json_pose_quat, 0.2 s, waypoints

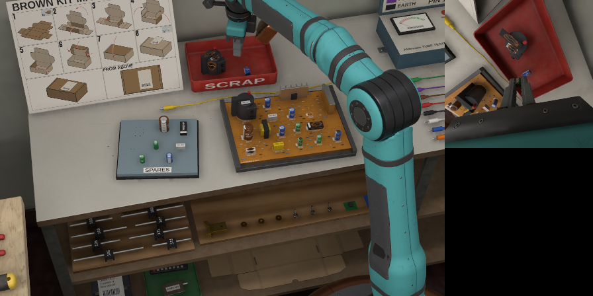R 758 277 911, 0 0 -100, 94 -34 0, 11. Camera -687 559 2287, 62 -10 -77, -16 -99 1
{"arm": {"position": [0.758, 0.277, 0.911], "rotation": [0.001, 0.818, 0.576, -0.003], "gripper": 0.011}}

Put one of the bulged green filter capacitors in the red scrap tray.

{"arm": {"position": [0.764, 0.283, 0.911], "rotation": [-0.001, 0.820, 0.573, 0.000], "gripper": 0.000}}
